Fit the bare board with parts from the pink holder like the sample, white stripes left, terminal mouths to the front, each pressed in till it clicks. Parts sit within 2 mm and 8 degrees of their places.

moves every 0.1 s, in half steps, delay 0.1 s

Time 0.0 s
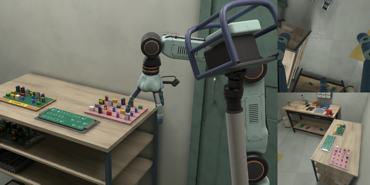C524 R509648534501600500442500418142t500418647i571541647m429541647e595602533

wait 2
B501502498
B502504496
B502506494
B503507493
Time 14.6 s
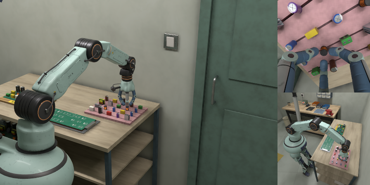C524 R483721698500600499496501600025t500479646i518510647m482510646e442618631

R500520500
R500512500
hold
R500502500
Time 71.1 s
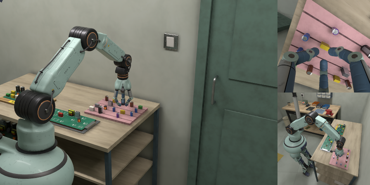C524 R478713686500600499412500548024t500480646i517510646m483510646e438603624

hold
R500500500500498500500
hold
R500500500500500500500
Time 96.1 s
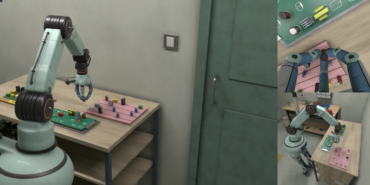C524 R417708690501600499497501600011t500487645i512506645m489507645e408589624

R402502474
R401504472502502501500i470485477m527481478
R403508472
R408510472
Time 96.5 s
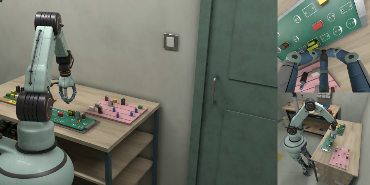C524 R398709685501600500498501600011t500487645i512507645m489507645e401586622

R423520478499500502500
R441530485
R468532491
R491526499
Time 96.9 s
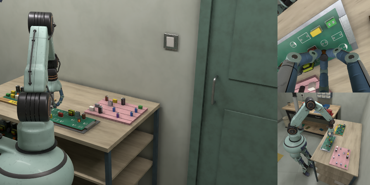C524 R382714680501600499498501600011t500487645i512507645m489507645e393587622

R500516500
hold
hold
R503510499499500502500
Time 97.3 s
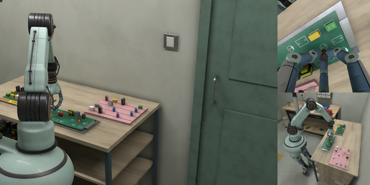C524 R382717680500600499498501600011t500487645i512507645m489507645e393588624

R503520499i469486477
R502522501499500502500
R500518500
R500514500
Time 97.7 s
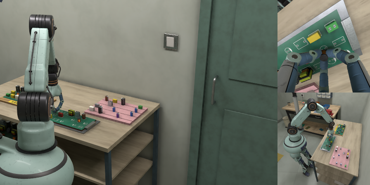C524 R383720680499600498498502600011t500487645i512507645m488507645e393590625

R500510500
R500506500
R500504500
R500506500
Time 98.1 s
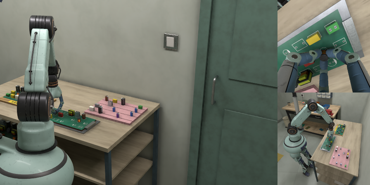C524 R383722680499600498498502600011t500487645i512507645m488507645e393591627

hold
R500506500
hold
R500506500
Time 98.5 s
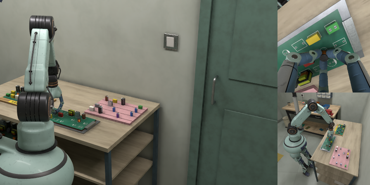C524 R383722680499600498498502600011t500487645i511508645m488506645e393591627

hold
hold
R500508500i471484477
R500512500
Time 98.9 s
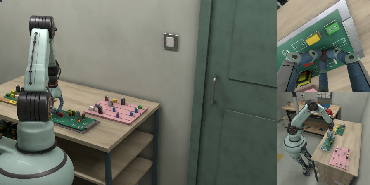C524 R383723680499600498498502600011t500487645i511508645m487506645e393591627

R500516500
R500522500
R500526500i472483478m529484478
R500530500i473482478m530485477
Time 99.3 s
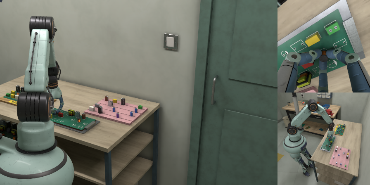C524 R383724680499600499498501600011t500487645i510508645m487506645e393592627

hold
hold
R500514500
R501504498
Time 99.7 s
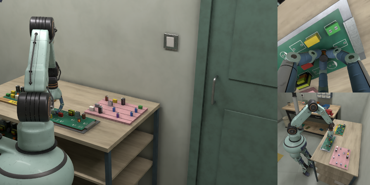C524 R383724680499600499498501600011t500486645i511507645m488505645e392593628

R501500498
R500496500
R500496500
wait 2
Rt500512494i484491490m516491490
Rt500501500i499500500m501500500
Rt500498500i502501500m498501500
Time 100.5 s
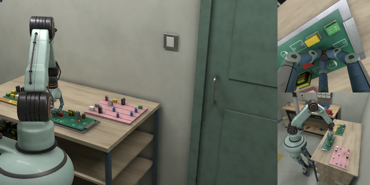C524 R383724680499600498498502600012t500486645i511507645m487506645e393592628

Rt500496500i503502500m497502500
hold
hold
Ri502501500m498501500
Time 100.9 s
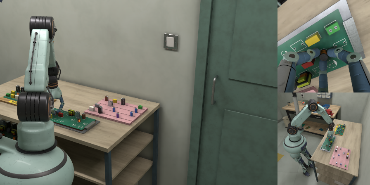C524 R383724680499600498498502600020t500481645i515510646m484508646e393592627

Rt500498501i503501501m498502501
R500492500i503501501m498502501
R500480500t500498501i503501501m499502501
R503460499
R506440499t500499500m499501500
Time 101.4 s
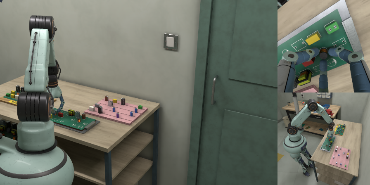C524 R383720680499600498498502600025t500480646i518511647m482510646e393589625

R527436503t500502499i497498499m503499499
R565452510t500507497i490494496m510495496
R595470515t500503499i495497498m505498498
R606486518t500509496i489493494m511494494
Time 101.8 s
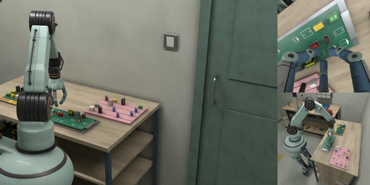C524 R390709681499600499498501600020t500482645i515509646m485509645e397585620

R607494516t500497502i505502502m495502502
R607498516i506503503m494503503
R606498518
R607500516499500497500
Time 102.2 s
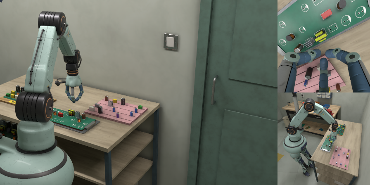C524 R416707685498600498498502600018t500482646i515508646m485508645e410587621

R607500516
R606500518
R606502518501498498500
R604506516
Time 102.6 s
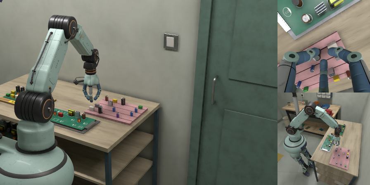C524 R437707689499600498498502600022t500481647i516509646m484509646e418591623

R600510516
R585514513
R565516510
R539518507
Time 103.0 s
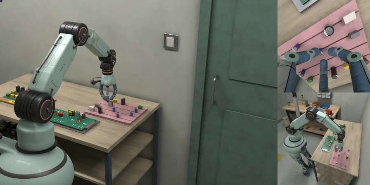C524 R460710692499600498497502600022t500481647i516509646m484509646e430601627

R519516503
hold
hold
hold
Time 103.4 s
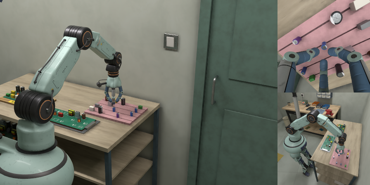C524 R464712693499600498497502600022t500481647i516509646m484509646e431603627

hold
R500512500
R502526501
R502534501
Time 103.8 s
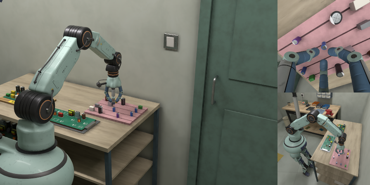C524 R464713693500600499497501600022t500481647i516509646m484509646e431603628

R500536500
R500534500
R500528500
R500520500
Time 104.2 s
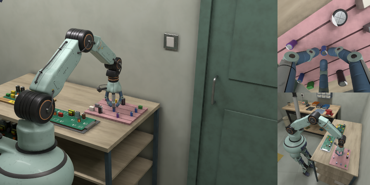C524 R464721693500600498497502600022t500481647i516509646m484509646e433608630

R499512502
hold
R500502500
Rt500505500i496498500m504498500
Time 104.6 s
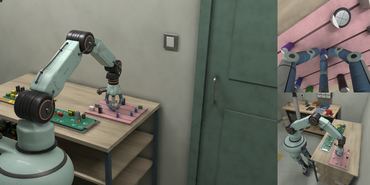C524 R464724693500600499497501600022t500481647i516509646m484509646e433609631

hold
Rt500505500i496498500
Rt500505500i496498500m504498500
Rt500501500i499500500m504498500
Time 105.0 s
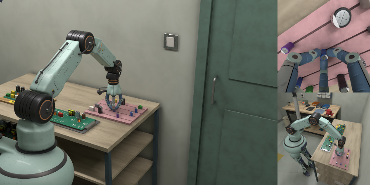C524 R464724693500600499497501600014t500486647i513508647m487508647e433609631

Rt500504498i494496497m505497498
Rt500514492i482489488m517490489
Rt500519489i476486483m522487484
R500498500
R500486500i478487485
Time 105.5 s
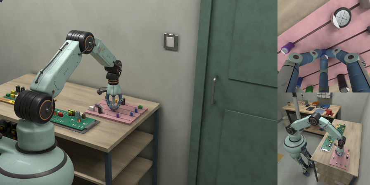C524 R464724693500600499497501600010t500487646i512507646m489506646e433609631

R500470500m520488486
R498448499
R494434494
R468442472
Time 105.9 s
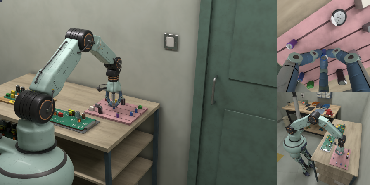C524 R464715693500600499497501600010t500488646i511507646m489506646e431603627

R439462447
R425478436
R418488431t500520488i476484482m523487483
R420496433500502500500t500522487i473483479m526485480
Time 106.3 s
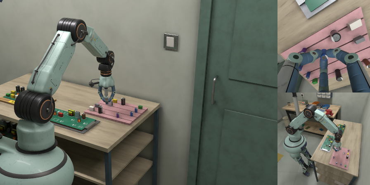C524 R453708683500600499497501600010t500488646i511507646m489506646e425591621

R420498433t500524485i471481476m528484477
R418500431
R418504431
R418508431t500522487i473483479m525486481
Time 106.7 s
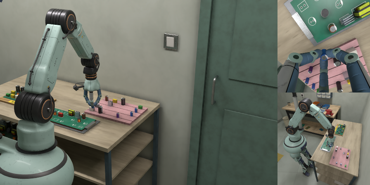C524 R435707668501600500498500600009t500488646i511507646m490506645e416580611

R422510434t500518489i477485483m521488485
R432518443t500521487i474484480m524486482
R448526456t500523485i472482477m526485479
R471530476t500522486i473483478m525485480
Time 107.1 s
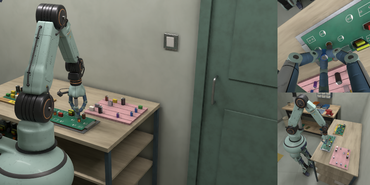C524 R418709654501600499497501600009t500488646i512507646m490506645e409575605

R491528492t500517491i479486485m520489487
R498518499
R502506501
Rm520489486
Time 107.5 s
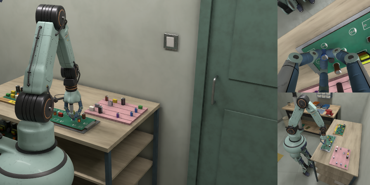C524 R414715651500600499497501600010t500488646i512507646m490506645e408576608

R500500500
R500502500
R500510500
R500520500499498502500
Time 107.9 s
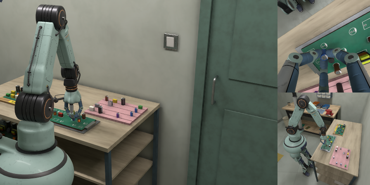C524 R414716650500600499497501600010t500488646i512507646m490506645e408577608

R500522500
R500520500
R500514500
R500508500
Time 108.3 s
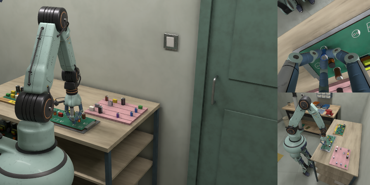C524 R414720650499600498497502600010t500488646i512507646m490506645e409579611

R500506500
R500506500
R500504500
R500504500t500519489i478484483m521488485
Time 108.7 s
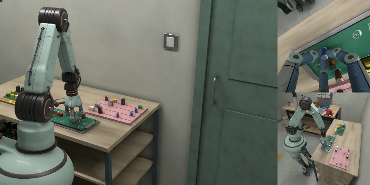C524 R414721650499600499497501600009t500488646i512507646m490506645e409580613

Rt500521487i475483480m524486482
Rt500524485i472481477m526485479
Rt500525484i471481476m527484478
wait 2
R500506500
R500510500
R500514500
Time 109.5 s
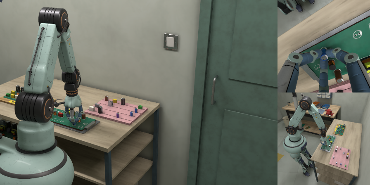C524 R414722650499600499497501600009t500488646i512507646m490506645e409580613

R500520500
R500524500
R500522500i470483476m528484478
R500522500
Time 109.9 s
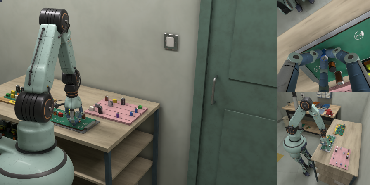C524 R414723650499600499497501600009t500488645i511507645m490506645e410581614

hold
R500512500
R500504500
R500500500
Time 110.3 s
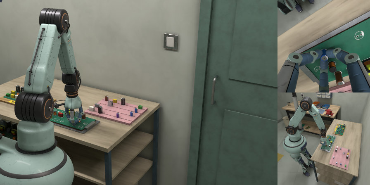C524 R414723650499600499497501600009t500489645i511507645m490506645e410581614

R500498500
R500496500
Rt500519489i476485482m522486483
Ri475485482m523486483
R500498500t500522487i473484479m525485480
Rt500518490i477487484m521488485
Rt500506497i492495496m508495496
Rt500499500i501500500m499501500
Rt500497500i503502500m497502500
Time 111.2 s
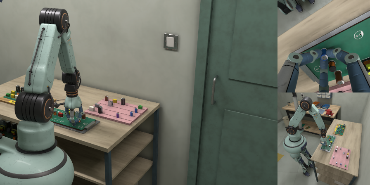C524 R414722650499600498497501600012t500487646i513508646m489507646e410581614

Rt500496500i503502500m497502500
hold
Rm498501500
Rt500498500m498501500
R500498500i501500500
